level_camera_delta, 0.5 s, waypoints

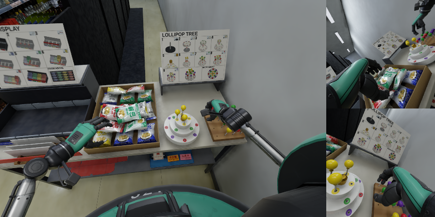R 223 526 396, -11 97 23, 15 -21 97, 35, tips 15 22 125, 24 72 125, 6 72 125, -10 40 66, -22 39 60. L -238 489 268, 26 82 50, -40 57 -72, 64, tips 15 -7 124, 21 -86 125, 4 -86 125, -12 -87 121, -27 -89 109. Base. Camera 676, 0 77 63, 100 0 0

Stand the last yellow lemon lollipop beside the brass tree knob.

R625547461524514522501t500500500i500500501m500500501r500500500l500500500 L500500500500500500499t501500500i500499500m499500500r500500500 B500500500
